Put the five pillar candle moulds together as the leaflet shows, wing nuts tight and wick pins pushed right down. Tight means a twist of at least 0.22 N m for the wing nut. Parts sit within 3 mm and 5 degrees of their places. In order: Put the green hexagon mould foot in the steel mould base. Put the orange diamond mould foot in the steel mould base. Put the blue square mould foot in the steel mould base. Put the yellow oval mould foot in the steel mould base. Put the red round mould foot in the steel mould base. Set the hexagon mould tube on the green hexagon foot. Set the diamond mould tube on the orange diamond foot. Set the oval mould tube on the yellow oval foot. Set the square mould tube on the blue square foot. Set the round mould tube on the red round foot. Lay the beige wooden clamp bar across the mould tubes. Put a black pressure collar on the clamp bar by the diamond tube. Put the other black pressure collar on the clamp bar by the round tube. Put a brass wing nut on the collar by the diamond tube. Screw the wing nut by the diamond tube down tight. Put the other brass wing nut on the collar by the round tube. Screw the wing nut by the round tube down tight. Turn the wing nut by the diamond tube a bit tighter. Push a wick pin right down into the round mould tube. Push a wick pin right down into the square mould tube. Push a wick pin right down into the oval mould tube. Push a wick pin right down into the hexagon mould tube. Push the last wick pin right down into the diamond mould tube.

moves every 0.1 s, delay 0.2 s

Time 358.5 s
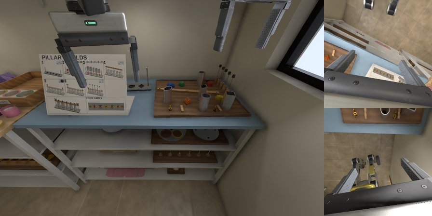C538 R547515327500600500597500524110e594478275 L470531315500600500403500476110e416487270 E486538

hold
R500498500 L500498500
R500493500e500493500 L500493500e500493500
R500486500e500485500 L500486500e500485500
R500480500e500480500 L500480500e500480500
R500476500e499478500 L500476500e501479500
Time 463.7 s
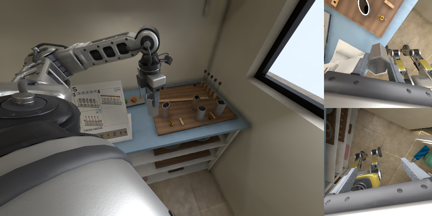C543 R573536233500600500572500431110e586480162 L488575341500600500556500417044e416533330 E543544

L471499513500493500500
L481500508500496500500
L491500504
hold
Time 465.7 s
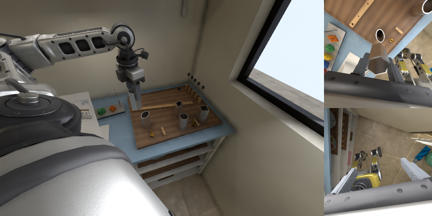C544 R573536233500600500572500431110e585480161 L473575348500600500566500425044e406527320 E543544

hold
hold
hold
hold
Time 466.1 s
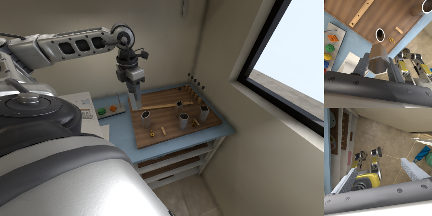C543 R573536233500600500572500431110e586480162 L473575348500600500566500425044e406527321 E543544

L491503504
L480507509500499500500
L468511514500498500500
L461513518500497500500
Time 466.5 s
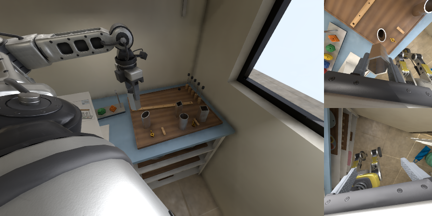C543 R573536233500600500572500431110e586480162 L469576350500600500567500426044e404525318 E543544

L457514520500497500500
L456515520500496500500
L456515520500496500500
L456515519500496501500
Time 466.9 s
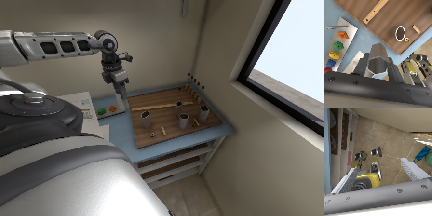C543 R573536233500600500572500431110e586480162 L451583359501600500570499429044e399519309 E543544

L456515519501496501500e497499494
L457515520501496500500e498502497
L457514520500496500500e500503501
L457515520500496501500e501504503
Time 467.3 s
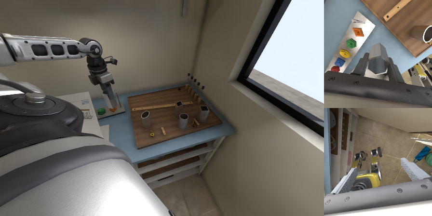C543 R573536233500600500572500431110e586480162 L432590368500600500574500433044e397518306 E543544

L457515520500496501500
L460514518500496500500
L468515514
L477516511501498501500
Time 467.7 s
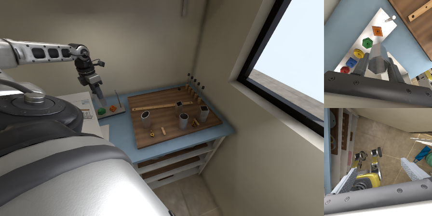C543 R573536233500600500572500431110e586480162 L413596376500600499578499438044e399520309 E543544

L488516506
L496514502
L500508500
hold
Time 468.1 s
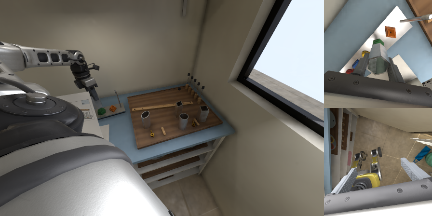C543 R573536233500600500572500431110e586480162 L407603379500600500579500439044e400522312 E543544

hold
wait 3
L499499499
hold
hold
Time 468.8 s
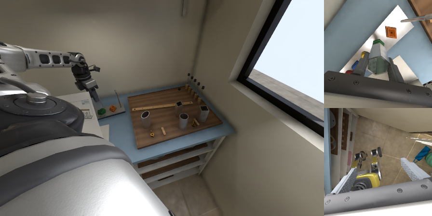C543 R573536233500600500572500431110e586480162 L407604379500600500579500439044e400522312 E543544

L500500500
hold
L500501500
L501507502499500500500
L502513503
L502514503499500500500
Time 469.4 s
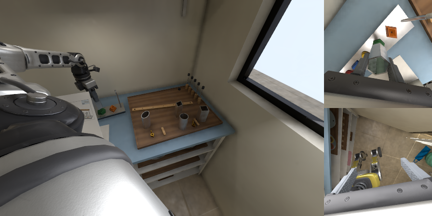C543 R573536233500600500572500431110e586480162 L407605380500600499580500439044e401523313 E543544

L500511501
L500508500
L500507500
L500506500
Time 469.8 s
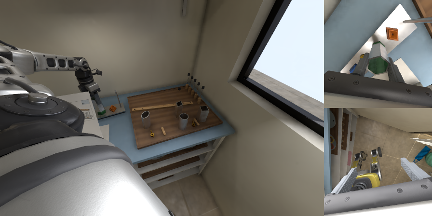C543 R573536233500600500572500431110e586480162 L407610380500600499580499439044e402525316 E543544

L500505500
L500503500
hold
L500500500
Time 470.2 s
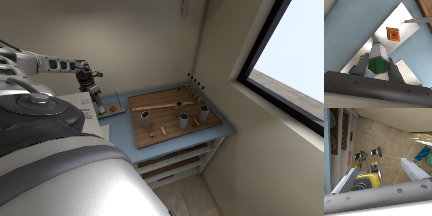C543 R573536233500600500572500431110e586480162 L407613380500600499579499439044e403526316 E543544

hold
hold
L500501500
L500502500
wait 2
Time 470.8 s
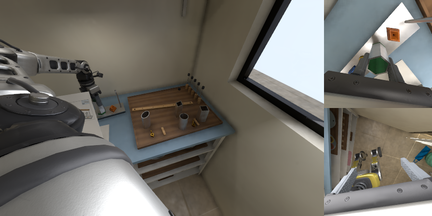C543 R573536233500600500572500431110e586480162 L407613380500600499580500439044e403526317 E543544

L500500500
hold
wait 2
L500501500500500500510
hold
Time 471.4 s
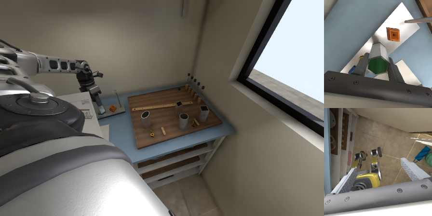C543 R573536233500600500572500431110e586480162 L407613380500600499580500439044e403526317 E543544

hold
hold
L500499500
L500490500
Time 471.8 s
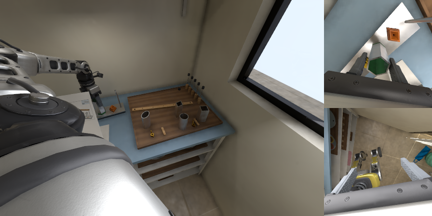C543 R573536233500600500572500431110e586480162 L407613380500600499580500439054e403526317 E543544

L500479500
L504469499500501500500
L511463499500502500500
L526471499500503500500
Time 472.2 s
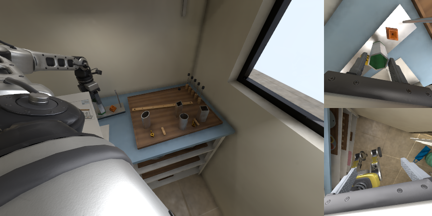C543 R573536233500600500572500431110e586480162 L408605380499600499579500439054e401523314 E543544

L540486499500503500500
L550497499499504500500
L554500498499505499500
L556501498500506499500
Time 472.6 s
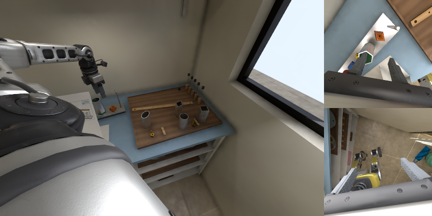C543 R573536233500600500572500431110e586480162 L424597379499600499576500435054e402522314 E543544

L556502497500506500500
L556502497500506500500
L555502498500506500500
L555501498500506499500
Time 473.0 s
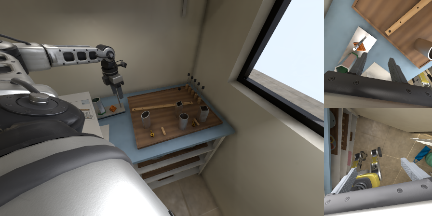C543 R573536233500600500572500431110e586480162 L448597378499600499570499429054e407528321 E543544

L556501498500506499500
L556501498500506500500
L556502498500506500500e532516522
L555502498501506499500e535513521
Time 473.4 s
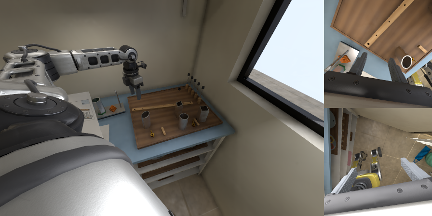C543 R573536233500600500572500431110e586480162 L472598377499600499563499422054e418537331 E543544

L555501498501506499500
L555501497500506500500
L556501498500506500500
L555502498500505500500
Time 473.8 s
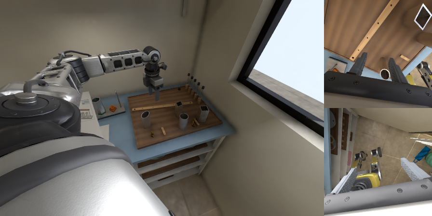C543 R573536233500600500572500431110e586480162 L497598376500600499556499417054e435543339 E543544

L554501498501504500500
L547502498501504500500
L538504498500503499500
L523509499500502499500
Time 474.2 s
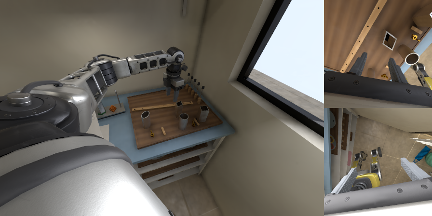C543 R573536233500600500572500431110e585480162 L520599374499600499550500413054e455546343 E543544

L510514500
L503511500
L500504500
hold
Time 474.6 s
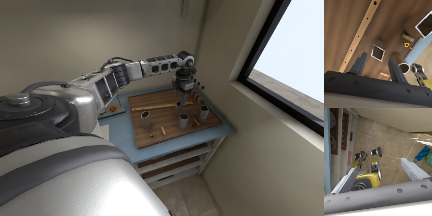C543 R573536233500600500572500431110e586480162 L526603374500600499548499412054e461548343 E543544

hold
L501509501
L501519502
L501525501
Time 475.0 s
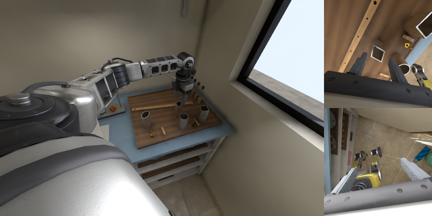C543 R573536233500600500572500431110e586480162 L526605374500600499548499412054e461549343 E543544

L500524500
L500519500
L500513500501500500500
L500507500
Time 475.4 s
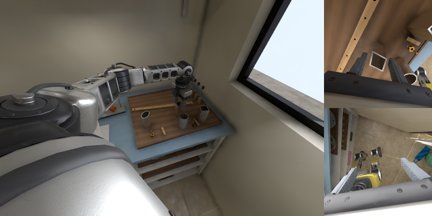C543 R573536233500600500572500431110e586480162 L526615375500600499548499412054e462553342 E543544

hold
hold
L500500500500500500469
hold
hold
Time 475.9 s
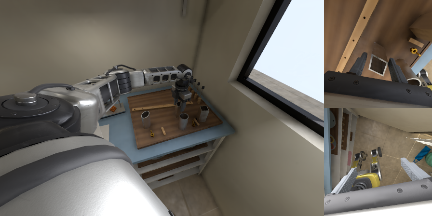C543 R573536233500600500572500431110e586480162 L526617374500600500548500412054e463553342 E543544

hold
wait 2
L499489500500499500500
L497476499500497500500
L489464498500492500500
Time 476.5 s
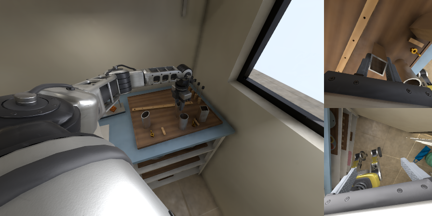C543 R573536233500600500572500431110e586480162 L526616374500600500548500413035e462553342 E543544

L479460495499487500500
L468466493499484500500
L460475491499483500500
L456483490499482500500
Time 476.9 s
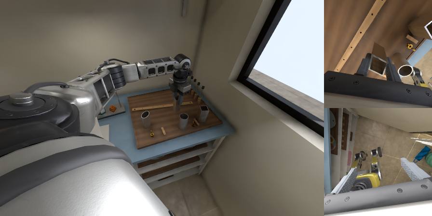C543 R573536233500600500572500431110e586480162 L520601373500600500561500420035e452547343 E543544

L455487489499482501500
L455489490499482501500
L454490491500482500500
L453492493500482500500
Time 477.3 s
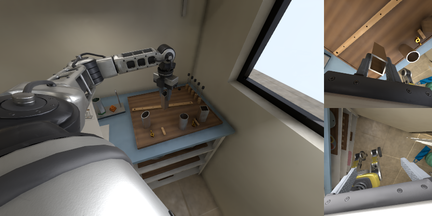C543 R573536233500600500572500431110e586480162 L501594369500600500580500439035e433542338 E543544

L451493496499483500500
L450495500499483500500
L449497504500485500500
L449500507500490500500
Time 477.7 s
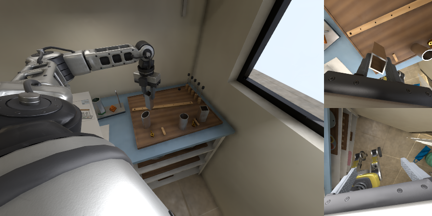C543 R573536233500600500572500431110e586480162 L479590367501600499593499463035e415534329 E543544

L449502511500494500500
L450505515
L451508517
L453509519500500501500
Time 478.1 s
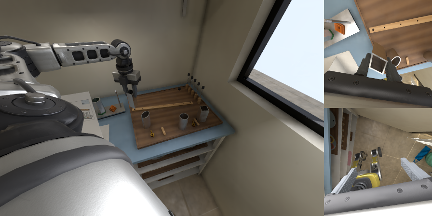C543 R573536233500600500572500431110e586480162 L457591371501600499597499476035e406526320 E543544

L454509520
L455509521
L456510520
L465511516
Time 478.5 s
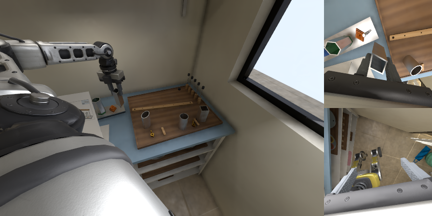C543 R573536233500600500572500431110e586480162 L437595380500600499597499476035e404524318 E543544

L475513511
L487515505
L496515502
L500509500
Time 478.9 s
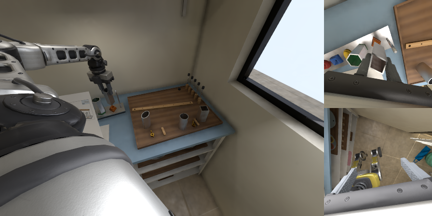C543 R573536233500600500572500431110e586480162 L423600386500600499597499476035e405526319 E543544

hold
hold
hold
L500507501
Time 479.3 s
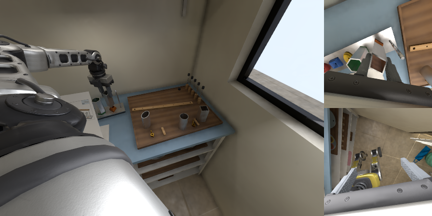C543 R573536233500600500572500431110e586480162 L423604386500600499597500476035e406526320 E543544

L500515502
L501515501
L500510500
L500508500
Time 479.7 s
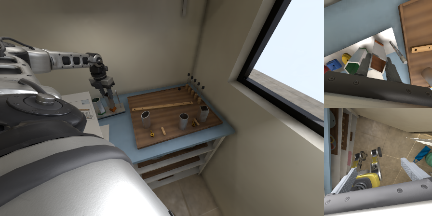C543 R573536233500600500572500431110e586480162 L423608386500600499597500476035e407528321 E543544

L500508500
hold
hold
L500500500
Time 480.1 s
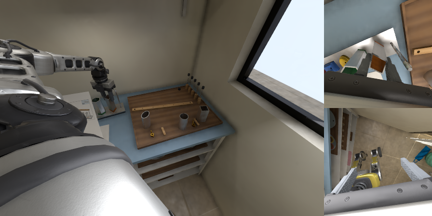C543 R573536233500600500572500431110e586480162 L423611387500600499597500476035e407529322 E543544

hold
L500500500500500500510
hold
hold
hold
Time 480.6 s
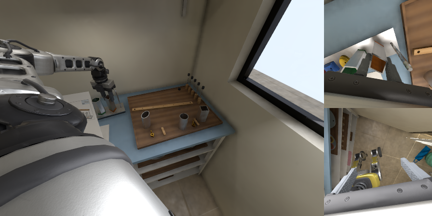C543 R573536233500600500572500431110e586480162 L423611387500600499597500476045e407529322 E543544

L500498500
L500489500
L501478500
L504474498
L509476495500501500510e494496494
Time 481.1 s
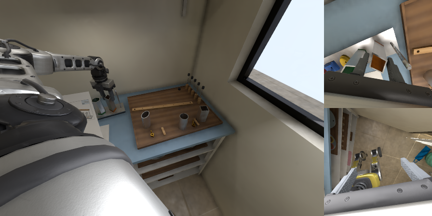C543 R573536233500600500572500431110e586480162 L423608386500600499597500476045e406527321 E543544

L522485488500502500500e494497493
L534493481500503500500
L541496476500504500500
L545496475500505499500
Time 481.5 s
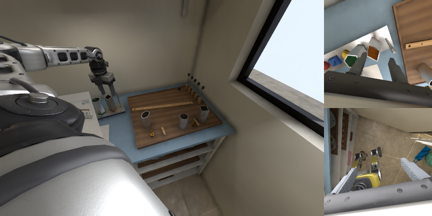C543 R573536233500600500572500431110e586480162 L430600383500600500597500474055e404525318 E543544

L547495474500505499500
L547496474499505500500
L547496474499506500500
L547496474500506500500
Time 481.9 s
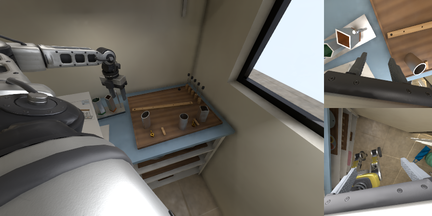C543 R573536233500600500572500431110e586480162 L449598371500600500595500467055e404525318 E543544

L546496475500505500500
L544496476500504499500
L537498479500504499500
L528502484
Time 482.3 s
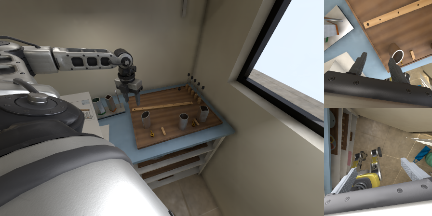C543 R573536233500600500572500431110e586480162 L469596360500600500592500460055e409530324 E543544

L516508491499501500500
L506512497499501500500
L502509500
hold
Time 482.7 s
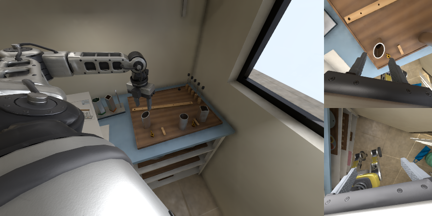C543 R573536233500600500572500431110e586480162 L480598354500600500590500457055e413534327 E543544

L500501500
hold
L499502500
L500512500
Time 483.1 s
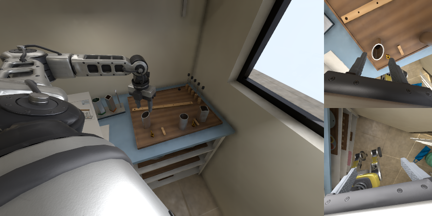C543 R573536233500600500572500431110e586480162 L480600354500600500590499456055e413534328 E543544

L500523500
L500531500
L500533500501500500500
L499527500
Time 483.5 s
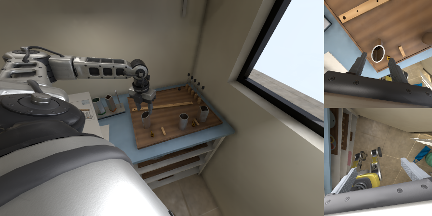C543 R573536233500600500572500431110e586480162 L480606354500600499590499457055e415536328 E543544

L500517500
L500508500
hold
hold
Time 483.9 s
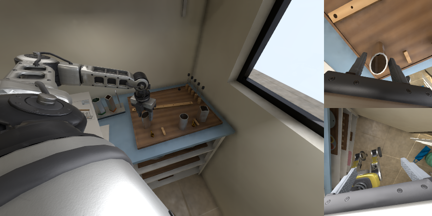C543 R573536233500600500572500431110e586480162 L480617354500600500590500456055e416538329 E543544

L500499500500500500470
hold
L500500500
hold
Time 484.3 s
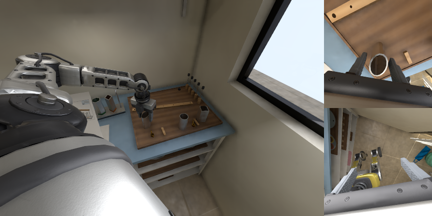C543 R573536233500600500572500431110e586480162 L480617354500600500590500456038e416538329 E543544

hold
hold
L499489500
L496477501500498500500
L486468503500495500500
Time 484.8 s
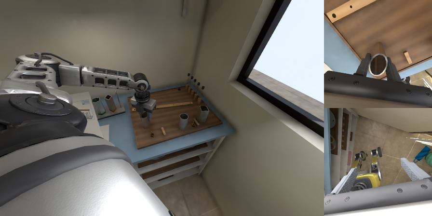C543 R573536233500600500572500431110e586480162 L479615354500600500590500456036e415538329 E543544

L474465505500493500500
L464467507500491500500
L458472508499490500500e477479475
L456475509499489500500e480482474
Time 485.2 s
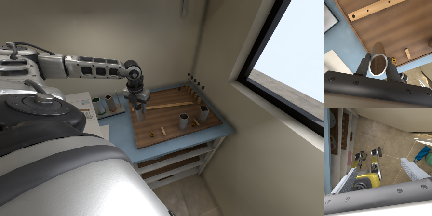C543 R573536233500600500572500431110e586480162 L469601356500600501594500466036e408528322 E543544

L455476510500488500500
L454477509500488501500
L454478509500488501500
L453481510500488500500
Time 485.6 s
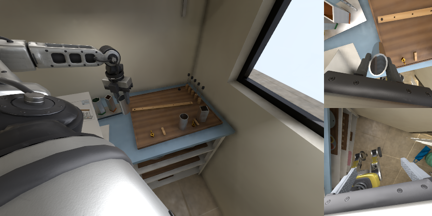C543 R573536233500600500572500431110e586480162 L450590360500600500599500483036e399520311 E543544

L452484510500488500500
L451488510500488500500
L450492510500488501500
L450495510500488501500e497498492
